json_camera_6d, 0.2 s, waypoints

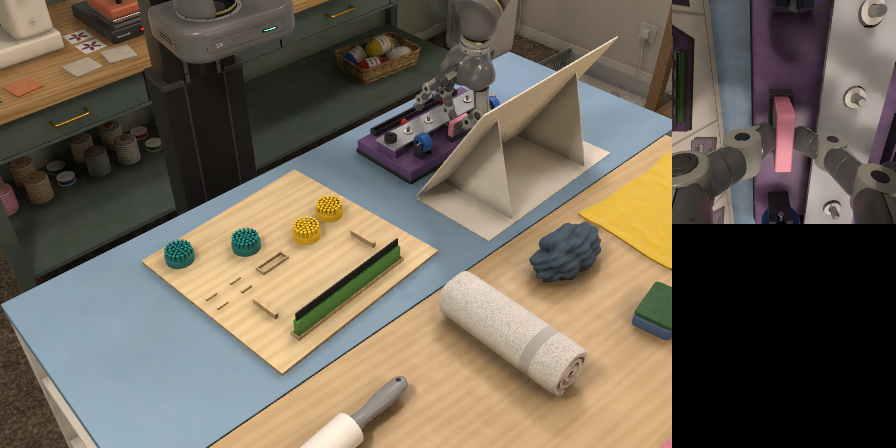R 271 -232 1623, -4 71 70, -65 -56 52, 9, tips 0 -17 176, 30 95 176, 0 15 178, -30 97 176. Base. Camera 1808, -4 -77 -64
{"arm": {"position": [0.271, -0.232, 1.623], "rotation": [-0.760, 0.434, -0.484, -0.649, -0.557, 0.518], "gripper": 0.009, "thumb": [0.000, -0.017, 0.176], "index": [0.030, 0.095, 0.176], "middle": [0.000, 0.015, 0.178], "ring": [-0.030, 0.097, 0.176]}, "base": [0.000, 0.000, 0.000]}

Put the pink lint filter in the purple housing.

{"arm": {"position": [0.271, -0.227, 1.626], "rotation": [-0.759, 0.446, -0.475, -0.650, -0.557, 0.516], "gripper": 0.000, "thumb": [0.000, -0.008, 0.173], "index": [0.030, 0.095, 0.176], "middle": [0.000, 0.001, 0.173], "ring": [-0.030, 0.097, 0.176]}, "base": [0.000, 0.000, 0.000]}
